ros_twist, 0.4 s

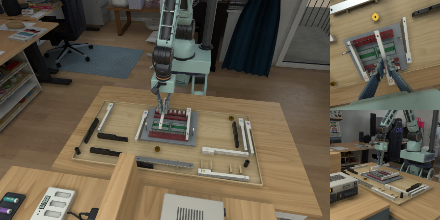R 433 -52 118, 0 0 -100, -1 -100 0, 11. Base. Camera 1150 57 779, -73 -10 -68, -14 99 0

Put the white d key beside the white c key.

twist: {linear: {x: -0.001, y: 0.205, z: -0.023}, angular: {x: 0.00, y: 0.00, z: 0.00}}
gripper: {position: 0.000}
cmd_vel: {linear: {x: 0.000, y: 0.000}, angular: {z: 0.000}}
